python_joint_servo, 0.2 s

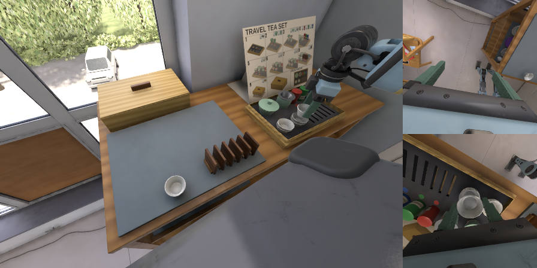R joints 119 99 -85 109 -89 95 -27, 352 -565 95, -1 -1 -100, -60 80 0, 56. L joints 9 126 37 101 125 -94 30, 445 380 293, 0 0 -100, 0 -100 0, 110. Torso joints 365. Base. Head -30 51. Camera 195 -38 441, 55 -32 -78, -50 -87 0
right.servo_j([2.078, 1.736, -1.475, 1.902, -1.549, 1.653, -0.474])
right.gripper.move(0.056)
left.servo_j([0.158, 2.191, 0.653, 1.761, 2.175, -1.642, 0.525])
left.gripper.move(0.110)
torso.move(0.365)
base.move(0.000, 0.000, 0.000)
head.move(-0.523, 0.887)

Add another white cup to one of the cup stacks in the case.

right.servo_j([2.069, 1.740, -1.482, 1.901, -1.553, 1.638, -0.478])
right.gripper.move(0.047)
